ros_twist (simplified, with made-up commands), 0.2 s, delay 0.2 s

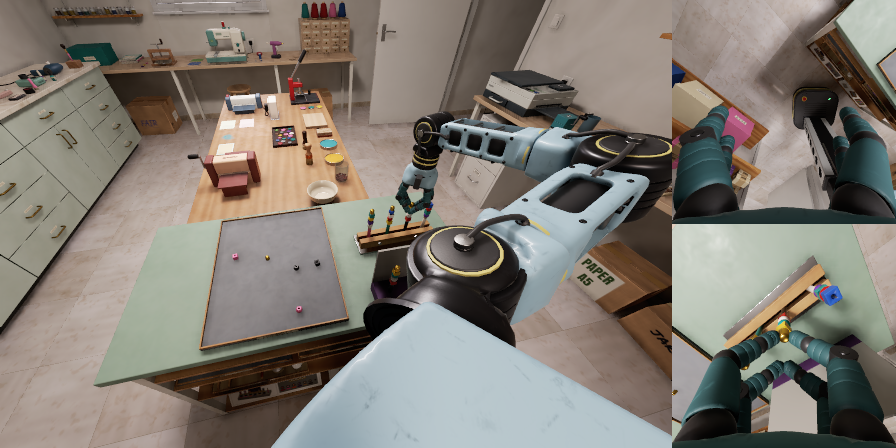R 223 -612 158, -1 4 -100, -98 -19 0, 7, tips 19 -11 130, 19 12 131, -19 6 129, -19 -6 129. L 403 318 359, 0 0 -100, 0 -100 0, 112, tips 19 66 131, 19 -66 131, -19 -66 131, -19 66 131. Base. Head -54 46. Camera 99 -67 618, 40 -57 -72, -81 -58 0

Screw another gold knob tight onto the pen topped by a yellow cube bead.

right_twist: {linear: {x: 0.031, y: -0.027, z: 0.000}, angular: {x: -0.03, y: 0.04, z: -2.17}}
right_gripper: {position: 0.000}
right_thumb: {thumb_x: 0.000, thumb_y: 0.000, thumb_z: 0.000}
right_index: {index_x: 0.000, index_y: 0.000, index_z: 0.000}
right_middle: {middle_x: 0.000, middle_y: 0.000, middle_z: 0.000}
right_ring: {ring_x: 0.000, ring_y: 0.000, ring_z: 0.000}
left_twist: {linear: {x: 0.000, y: 0.000, z: 0.000}, angular: {x: 0.00, y: 0.00, z: 0.00}}
left_gripper: {position: 0.112}
left_thumb: {thumb_x: 0.000, thumb_y: 0.000, thumb_z: 0.000}
left_index: {index_x: 0.000, index_y: 0.000, index_z: 0.000}
left_middle: {middle_x: 0.000, middle_y: 0.000, middle_z: 0.000}
left_ring: {ring_x: 0.000, ring_y: 0.000, ring_z: 0.000}
cmd_vel: {linear: {x: 0.000, y: 0.000}, angular: {z: 0.00}}
head: {pan: 0.00, tilt: 0.00}
